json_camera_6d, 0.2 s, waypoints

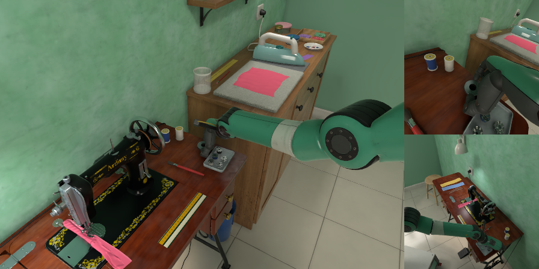R 8 46 1042, -32 71 63, 9 -63 77, 27, tips 25 25 133, 25 91 135, 8 55 93. Camera 1437, 0 -79 -61
{"arm": {"position": [0.008, 0.046, 1.042], "rotation": [-0.945, -0.297, -0.139, 0.087, -0.635, 0.768], "gripper": 0.027, "thumb": [0.025, 0.025, 0.133], "index": [0.025, 0.091, 0.135], "middle": [0.008, 0.055, 0.093]}}

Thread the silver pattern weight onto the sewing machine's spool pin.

{"arm": {"position": [0.009, 0.049, 1.045], "rotation": [-0.946, -0.295, -0.137, 0.087, -0.636, 0.767], "gripper": 0.026, "thumb": [0.024, 0.025, 0.136], "index": [0.025, 0.088, 0.134], "middle": [0.008, 0.055, 0.091]}}
